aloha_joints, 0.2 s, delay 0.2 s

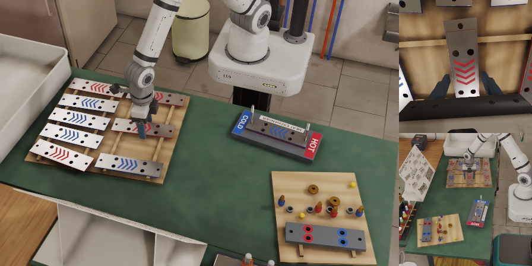R joints 27 34 112 0 34 55, 500 -220 29, 0 0 -100, -99 -15 0, 67. Torso joints 536. Base. Camera 1456 284 1156, -64 -22 -74, -32 95 0
[0.464, 0.590, 1.960, -0.002, 0.590, 0.961, 0.61, 0.536, 0.000, 0.000, 0.000]

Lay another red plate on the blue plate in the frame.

[0.464, 0.589, 1.961, -0.002, 0.590, 0.961, 0.36, 0.536, 0.000, 0.000, 0.000]
